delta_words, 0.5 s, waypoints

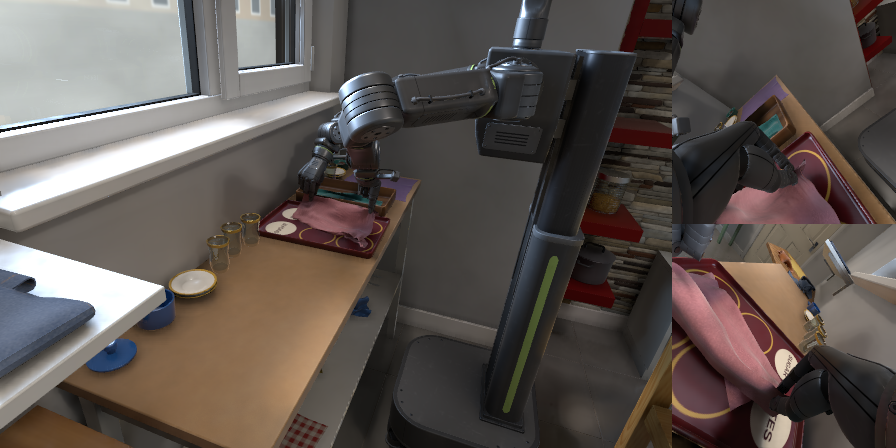R -51 449 1118, -14 99 5, -42 -1 -91, 0, tips 13 29 105, 14 41 105, 5 38 53, -9 36 47, -18 35 42. L 122 440 1040, 1 100 1, -26 1 -97, 0, tips 12 -31 106, 14 -42 105, 5 -38 53, -8 -36 47, -18 -35 43. Base. Camera 514, 2 43 90, 100 -5 0

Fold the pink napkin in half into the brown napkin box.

R left 11 up 61 near 16 tipaway 4 ccw 3 tipleft 9t502519492i504481490m500500500r500500500l500500500 L left 3 up 56 near 7 tipaway 3 cw 2 tipright 1 open 1t503477490i504520490m500500500r500501501l500500500 B500500500
